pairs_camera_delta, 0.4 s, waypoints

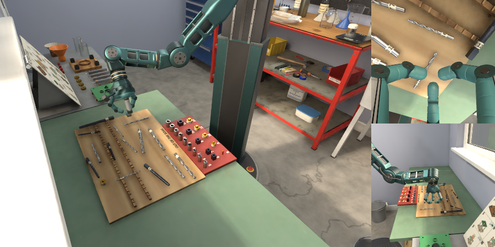R -256 -45 1040, -1 80 60, -49 -52 69, 20, tips 0 -20 136, 15 9 136, -15 9 135. Base. Camera 657, 1 -80 -60

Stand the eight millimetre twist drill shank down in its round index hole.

position x=+0 y=+16 z=+13 rotation rx=+0.2 ry=-0.8 rz=+0.1 grip=+3 thumb thumb_x=+0 thumb_y=+0 thumb_z=+1 index index_x=+2 index_y=+1 index_z=+0 middle middle_x=-2 middle_y=+1 middle_z=+1 | base forward=+0 left=+0 turn_left=+0.0
